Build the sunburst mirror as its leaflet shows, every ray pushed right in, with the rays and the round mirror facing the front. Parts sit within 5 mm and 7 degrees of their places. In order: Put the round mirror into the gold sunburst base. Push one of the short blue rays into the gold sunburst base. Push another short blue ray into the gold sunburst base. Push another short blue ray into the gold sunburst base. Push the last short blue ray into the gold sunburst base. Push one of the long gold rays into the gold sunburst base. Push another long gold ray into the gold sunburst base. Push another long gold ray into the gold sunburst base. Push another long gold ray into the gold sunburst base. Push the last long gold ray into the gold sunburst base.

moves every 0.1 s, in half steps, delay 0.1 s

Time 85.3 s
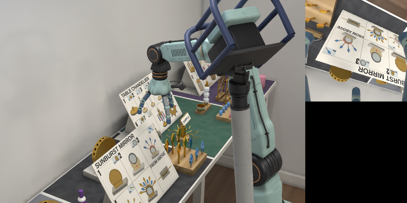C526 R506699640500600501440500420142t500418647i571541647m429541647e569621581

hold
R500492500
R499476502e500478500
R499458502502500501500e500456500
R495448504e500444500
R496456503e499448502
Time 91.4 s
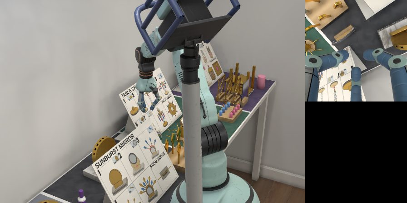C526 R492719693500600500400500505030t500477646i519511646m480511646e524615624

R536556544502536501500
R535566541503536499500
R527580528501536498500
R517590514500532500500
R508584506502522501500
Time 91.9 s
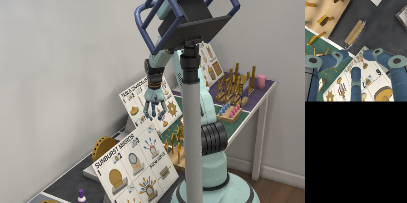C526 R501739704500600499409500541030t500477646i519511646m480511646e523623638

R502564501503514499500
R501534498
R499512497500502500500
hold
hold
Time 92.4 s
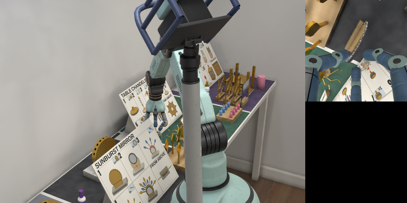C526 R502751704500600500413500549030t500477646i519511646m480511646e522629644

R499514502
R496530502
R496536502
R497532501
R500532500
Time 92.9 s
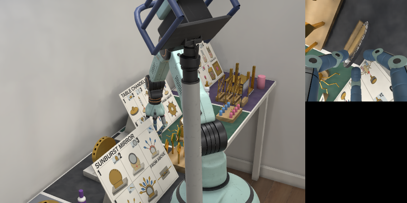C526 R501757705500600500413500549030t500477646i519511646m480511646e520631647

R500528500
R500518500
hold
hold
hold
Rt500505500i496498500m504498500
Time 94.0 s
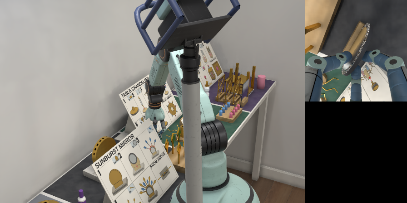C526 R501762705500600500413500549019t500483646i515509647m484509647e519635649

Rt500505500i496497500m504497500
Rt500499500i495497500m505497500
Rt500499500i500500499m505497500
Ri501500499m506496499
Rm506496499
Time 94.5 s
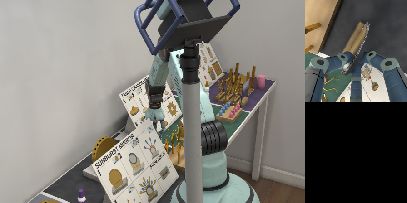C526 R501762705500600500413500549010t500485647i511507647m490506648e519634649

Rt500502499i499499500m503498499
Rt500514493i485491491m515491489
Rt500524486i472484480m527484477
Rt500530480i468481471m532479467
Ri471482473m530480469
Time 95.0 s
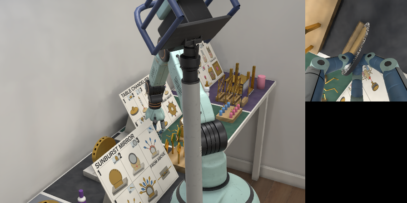C526 R501762705500600500413500549003t500487646i507505644m496505645e519635649

R500490500i471482473m530480470
R500472500m530480469
R500458500
R500456500
R499448509
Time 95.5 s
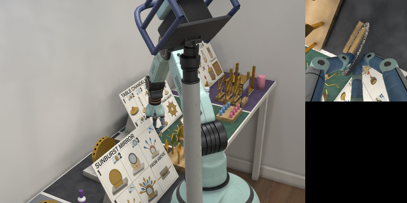C526 R501755705500600500413500549001t500488646i506505644m496505645e520632647

R499436523502500501500
R486424524
R465416512502502504500
R448418491504504505500
R439426466504504505500
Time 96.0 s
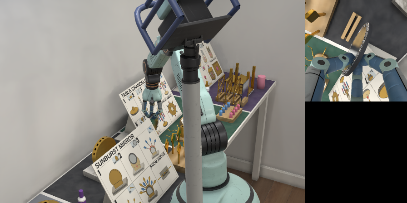C526 R496736709498600502414497550001t500488646i506505644m496505645e522626641

R438440446503504507500
R437448436503504507500
R439456427503504507500
R440464421503504507500
R441474416503504507500
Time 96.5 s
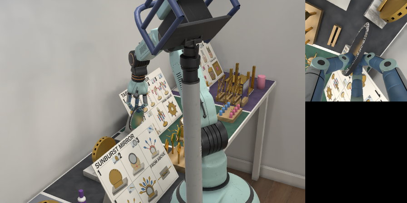C526 R479721692492600506416490553001t500488646i506505644m496505645e521616625

R440486413503504507500
R442506419503504507500
R443532424503502507500
R445558438501502506500
R450576456501502506500
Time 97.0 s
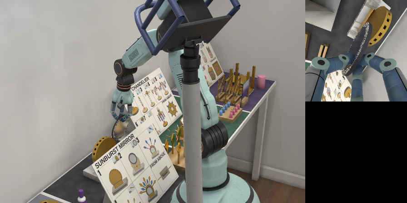C526 R463723670487599510418484555001t500488646i506505644m496505645e519611612

R458578473501502506500
R467568485
R479546495
R491520499
hold
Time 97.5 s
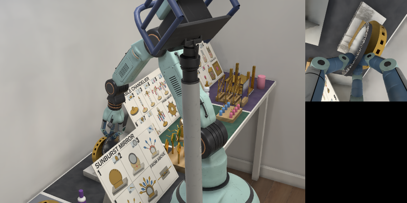C526 R453740665485598511419482556001t500488646i506505644m496505645e509617617

hold
R502500501
hold
hold
R502500501
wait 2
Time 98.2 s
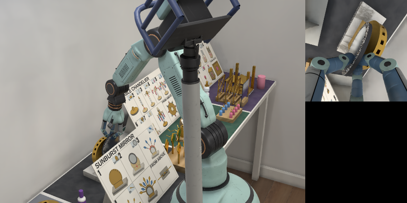C526 R453740665485598511420481556001t500488646i506505644m496505645e509617617

hold
R492508504502504501500
R484516509502506501500
R483518510502506501500
R486518510501506503500
R492518504
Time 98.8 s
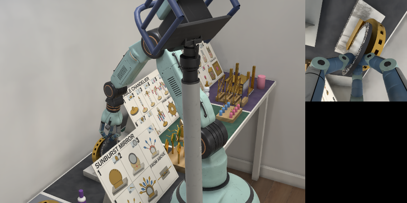C526 R451743667484598512422480559001t500488646i506505644m496505645e506619619

R499514502500500500500
R500514500
R501514498
R501508498
hold
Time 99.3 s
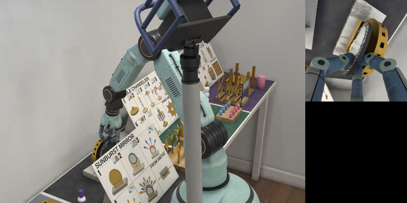C526 R450747667484598512422480560001t500488646i506505644m496505645e503622621

hold
R500500500
Rt500522487i477486481m524484479
Rt500508496i491495495m509494494
R500500500t500499500i501500500m499500500
Rt500497500i503501500m497501500
Rt500496500i504502500m496502500
Rt500490500i509505501m488506500
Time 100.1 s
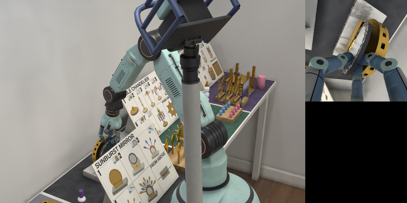C526 R450748667484598512422480560006t500485646i508506645m494506646e503622621

Rt500489500i510505502m486506501
Rt500495500m489504501
Ri506503502
Rt500502500i505503501
Ri505504501
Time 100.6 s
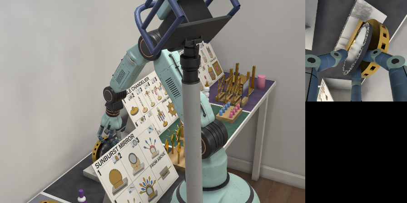C526 R450748667484598512422480560028t500475646i517509646m481511646e503622621

R499492502
R499482502
R497478501i503504501
R496480502
R490486508i499500500
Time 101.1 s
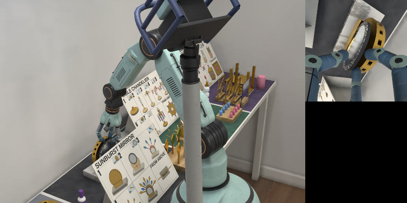C526 R450744667484598512422480560032t500477646i522513647m480512647e505620620

R482492512
R481492514i498498500
R484482513i498499500
R493462507
R505442503
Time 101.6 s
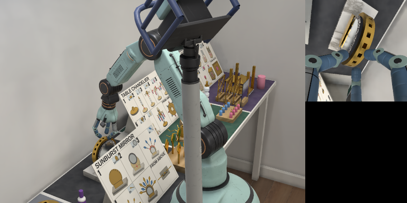C526 R446740671484598512422480560031t500477646i520512647m480512647e504621620

R530428506497500501500
R553422512496498499500
R569428513496496499500
R579432512494496498500
R584438509492498497500
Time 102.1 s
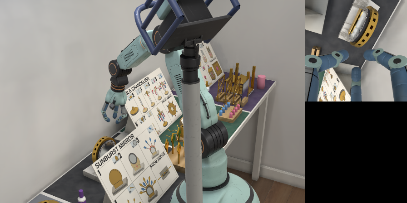C526 R456722672484598510422481559030t500477646i520512647m480512647e516613614

R588446506492498497500
R594456504491496499500
R598464502491496499500
R603476498489494498500
R605488494491494496500
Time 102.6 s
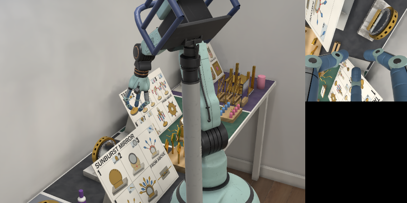C526 R481708674484599502420485558030t500477646i520512647m480512647e530607606

R605502492489496498500
R602516489489496498500
R600532488489494498500
R598542487491494496500
R591554487491496496500
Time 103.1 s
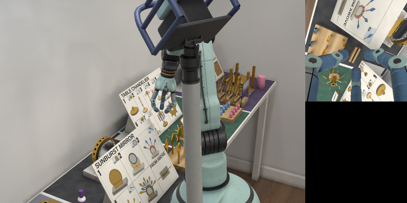C526 R509710671484598492417491555030t500477646i520512647m480512647e537605603

R586564488491496496500
R581572492491496499500
R575576496491496499500
R569582499492496497500
R561588503494496498500
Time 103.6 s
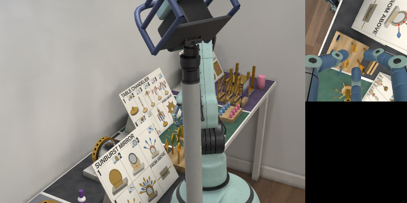C526 R534729668486597483414497552030t500477646i520512647m480512647e540608614

R545594504495496497500
R532596503495496497500
R516584499497498498500
R503564495
R497534493
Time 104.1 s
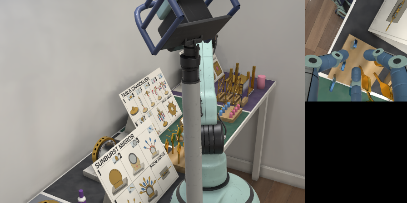C526 R543753668487596477413500549030t500477646i520512647m480512647e545618636

R498510496
hold
hold
R499516497500498500500
R499532494
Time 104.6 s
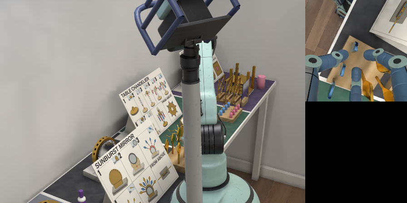C526 R543757668487597478413500549030t500477646i520512647m480512647e544620639

R498538492
R498536492
R496532492500500500500
R496530492
R498518496
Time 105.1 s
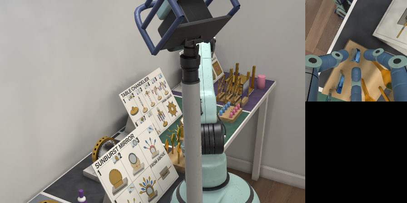C526 R542766666488597477412500548030t500477646i520512647m480512647e544625646

hold
hold
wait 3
R500498500
hold
hold
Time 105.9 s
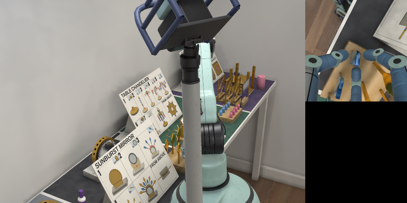C526 R542768665488597477412500548030t500477646i520512647m480512647e544627647

hold
Rt500504500i496497500m504497500
hold
Rt500504500i496497500m504497500
Rt500504500i495497500m505498500
Rt500504500m504498500
Rt500504500i495498500m505498500
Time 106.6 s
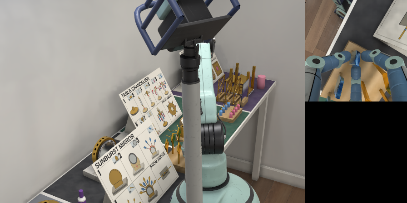C526 R542768665488597477412500548020t500482646i515509647m484509647e544627647

Rt500504500i495497500m505497500
Rt500505500i495497500m505497500
Rt500499500i499499500m505497500
Ri500500499m506496499
Rm506495499
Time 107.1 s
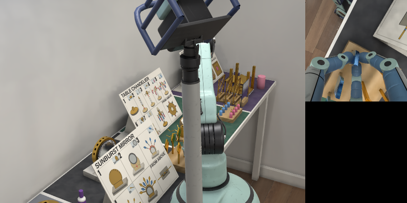C526 R542767665488597477412500548010t500485647i510507648m490507648e544627647

Rt500508497i491494495m508494495
Rt500520491i477486485m521487484
Rt500529483i468481473m531481470
R500488500t500530480i468480470m532480467
R500468500
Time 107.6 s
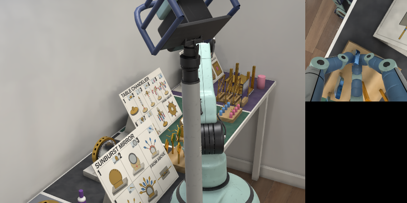C526 R542768665488597477412500548003t500486647i506505645m495505646e544627647

R498452499i469480470
R498444499
R498434496501500498500
R493416493504500498500
R481406485506500495500
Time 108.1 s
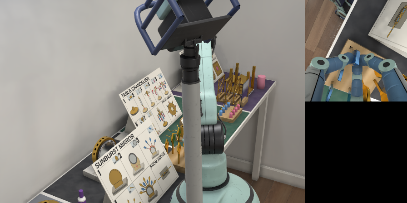C526 R542754665488597478413500549002t500487646i505505645m495505646e543618636

R470402477509500494500
R457408471510502492500
R446416466511502491500
R438420467511500491500
R431422470513502492500
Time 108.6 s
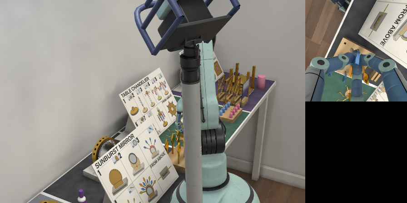C526 R532729659495599488413501550002t500487646i505505645m495505646e539605605

R426424476514502490500
R423426481514502490500
R420430486514502490500
R416432491516502491500
R411438492517502490500
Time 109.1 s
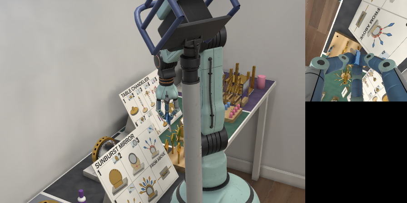C526 R512708653505600502414503551002t500487646i505505645m495505646e543603583

R405446493517502490500
R400458497517502490500
R395470498517502490500
R391486496517502490500
R391504493518502491500
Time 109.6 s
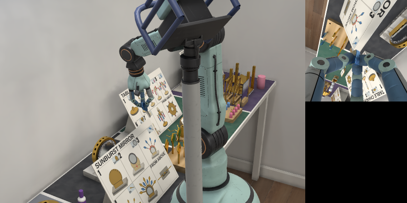C526 R487694652516597519416503554002t500487646i505505645m495505646e540603589

R394520493518500491500
R397534491518500491500
R403546490516502491500
R409558488516502491500
R413566489517500492500
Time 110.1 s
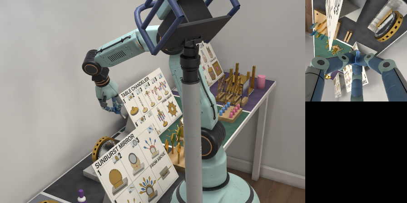C526 R458700650526590534417503556002t500487646i505505645m495505646e516609598

R419572488516500494500
R424576487514500493500
R427582486514500493500
R433586488512500493500
R436590490511500495500
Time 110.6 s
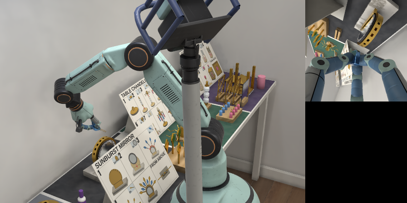C526 R436719646534582546418501557002t500487646i505505645m495505646e489625600

R450584495508500498500
R466572501506500499500
R482550505
R493524503
hold
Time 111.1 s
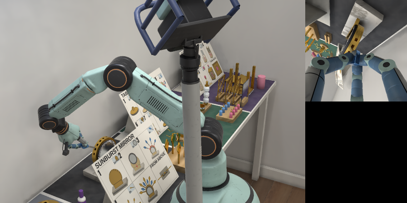C526 R424739645537577551419500558002t500487646i505505645m495505646e472642600

hold
R504504505
R506508509
R507508507
R507508507
